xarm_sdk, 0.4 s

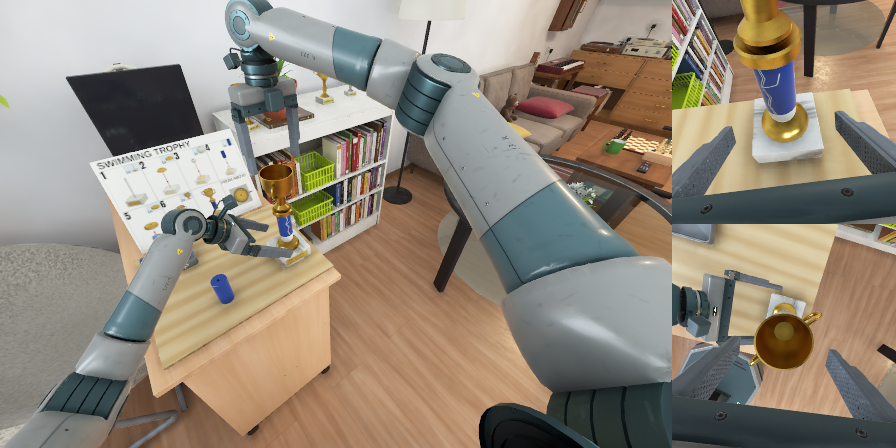R 720 -101 337, 0 1 -100, 40 -92 -1, 110. L 711 -63 90, 24 -71 -66, -95 -32 0, 128. Camera 136 -30 635, 70 -27 -66, -36 -93 0
right.set_servo_cartesian([719.9, -101.2, 337.1, -179.6, 0.1, 23.6])
right.set_gripper_position(733)
left.set_servo_cartesian([710.5, -63.4, 89.5, 179.9, -49.0, -71.1])
left.set_gripper_position(849)

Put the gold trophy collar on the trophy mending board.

right.set_servo_cartesian([722.6, -99.0, 332.1, -179.7, -0.1, 23.6])
left.set_servo_cartesian([710.4, -63.5, 89.5, 180.0, -49.1, -71.2])
left.set_gripper_position(850)
